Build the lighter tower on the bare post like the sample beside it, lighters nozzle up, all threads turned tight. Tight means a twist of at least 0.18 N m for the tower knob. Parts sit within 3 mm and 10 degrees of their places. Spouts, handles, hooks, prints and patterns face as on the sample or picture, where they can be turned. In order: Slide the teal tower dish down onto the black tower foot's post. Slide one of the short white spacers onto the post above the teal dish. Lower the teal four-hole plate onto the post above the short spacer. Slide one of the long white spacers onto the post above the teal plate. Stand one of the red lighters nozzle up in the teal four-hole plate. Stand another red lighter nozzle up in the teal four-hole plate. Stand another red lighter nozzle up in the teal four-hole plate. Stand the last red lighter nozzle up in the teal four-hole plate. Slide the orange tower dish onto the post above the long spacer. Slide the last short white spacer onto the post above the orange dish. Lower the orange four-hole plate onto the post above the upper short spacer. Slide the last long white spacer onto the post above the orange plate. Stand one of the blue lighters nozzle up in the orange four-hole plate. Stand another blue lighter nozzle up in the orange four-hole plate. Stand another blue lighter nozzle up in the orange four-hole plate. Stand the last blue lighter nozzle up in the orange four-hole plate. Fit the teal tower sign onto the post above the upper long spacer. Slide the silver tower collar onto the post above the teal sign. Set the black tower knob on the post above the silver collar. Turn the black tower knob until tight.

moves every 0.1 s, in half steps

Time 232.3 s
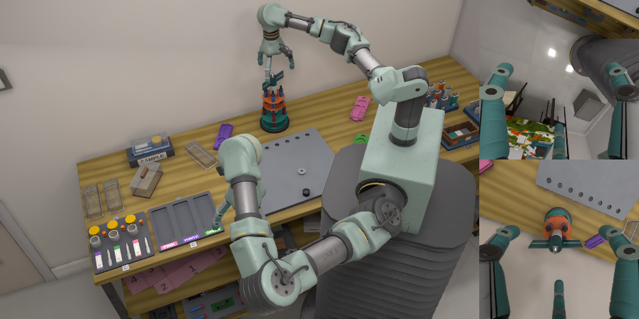C547 R515782628502600500402502480127t500429647i562536647m438536647e578735603 L490741422501600500536500593142t500582647i571459647m429459647e503708358

R534514396500502500500t500507499i491495499m509495499
R536528386t500506500i491495500m509495500
R536542386t500505500i490494500m509495500
R532556392t500506500i490494500m510495500
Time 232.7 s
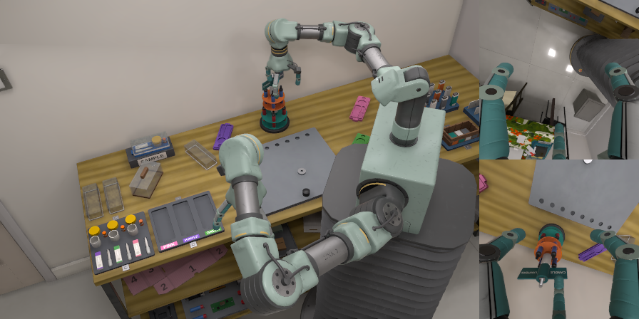C547 R521788608502600500402502481106t500436647i551529647m448530647e589737606 L491741422501600500536500593142t500582647i571459647m429459647e503708358

R529568398498502500500t500507500i490494500m509495500
R527578406t500508500i490494500m509495500
R528584412500502502500t500508500i490494497m510494499
R528586416t500508500i490494493m510494496
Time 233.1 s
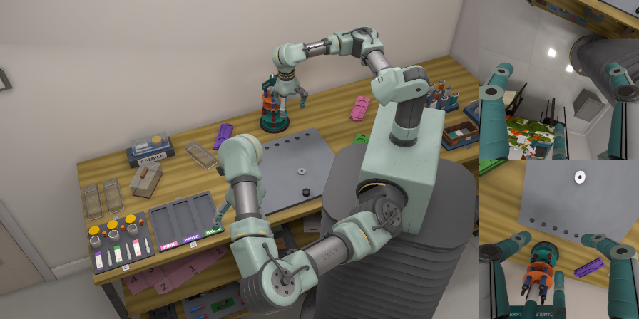C547 R526803592501600500402501482080t500446647i538522645m460523646e594743607 L490741422501600500536500593142t500582647i571459647m429459647e503708358

R528586416t500508499i490494489m510494491
R526586416t500508500i489494489m511493487
R526586416t500512494i496498494m510494490
R526586416500502502500t500512491i497498496m504498494
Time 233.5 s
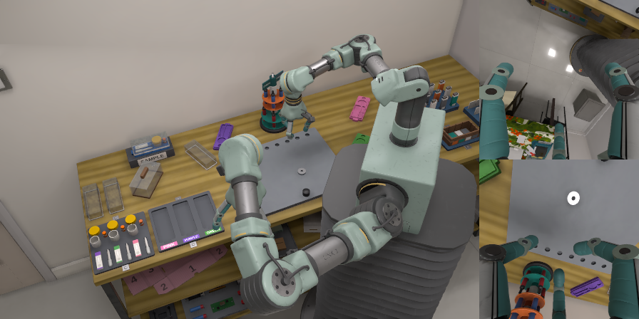C547 R531819576501600500402501483053t500459644i528516634m473515634e594750606 L491741422501600500536500593142t500582647i571459647m429459647e503708358

R526586416t500511488i498499498m503499498
R526586416t500510493i500500499m502499499
R524580422t500507500i494497497m508495497
R521566435t500496503i499499500m501499500
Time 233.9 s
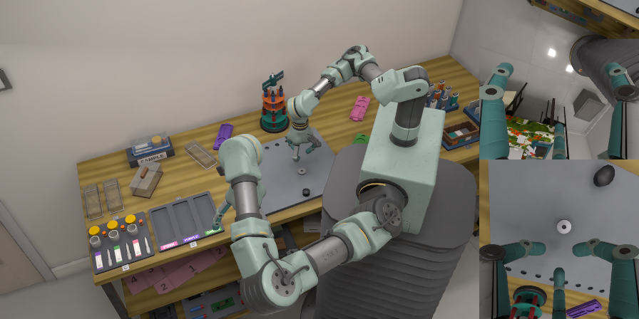C547 R535835562500600501401501483040t500470636i524514631m478513631e590759604 L490741422501600500536500593142t500582647i571459647m429459647e503708358

R515546453500502500500t500498499
R510524473t500501495
R505508488t500503497i497499499m501499499
R502500498t500507497i490494495m509495495
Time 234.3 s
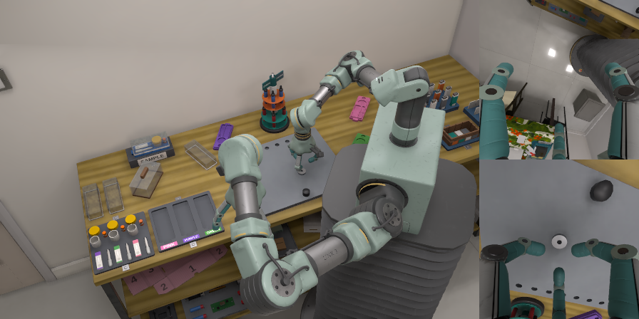C547 R537840557501600501401501484040t500469633i524513632m477513632e587764602 L490741422501600500536500593142t500582647i571459647m429459647e503708358

Rt500500499i498499500m501500500
Rt500501500i503502502m496502502
Rt500499500
hold
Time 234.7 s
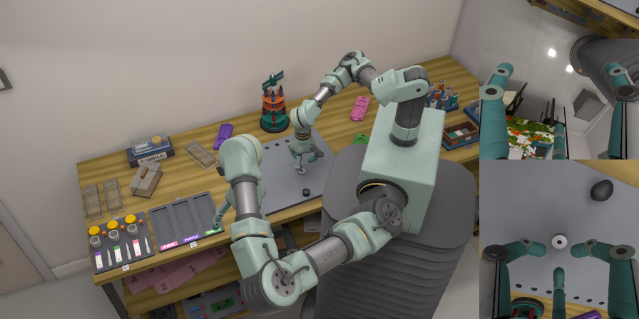C547 R537840557501600500401501484040t500471633i524514632m476514632e587764602 L490741422501600500536500593142t500582647i571459647m429459647e503708358

hold
R502498502
hold
hold
hold
